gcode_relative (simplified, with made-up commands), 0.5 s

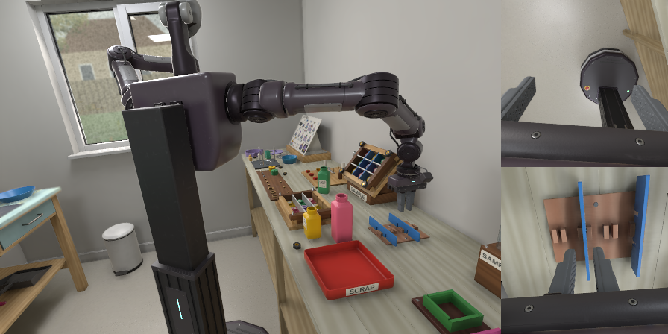R 327 -639 100, 0 0 -100, -53 85 0, 19. L 443 256 406, 0 0 -100, 0 -100 0, 110. Base. Camera -612 -507 552, 86 42 -30, 40 -91 -10

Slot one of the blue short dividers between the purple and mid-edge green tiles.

T1 G91 G1 X-0.2 Y-0.8 Z-58.9
T2 G91 G1 X0.1 Y-0.3 Z0.0
